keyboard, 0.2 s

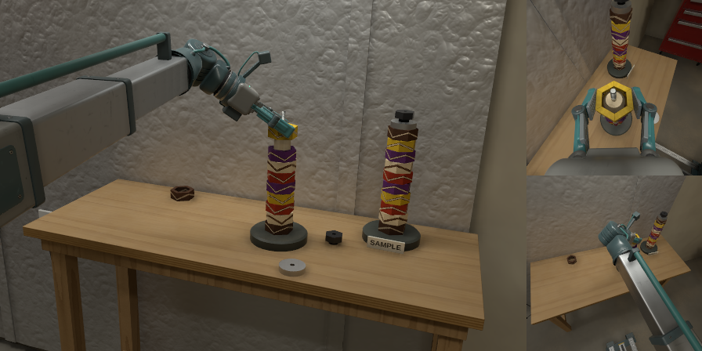R 50 245 1082, 81 57 12, 15 0 -99, 54. Camera 506, 1 31 95, 100 -3 0

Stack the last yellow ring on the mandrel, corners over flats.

> f11 x9
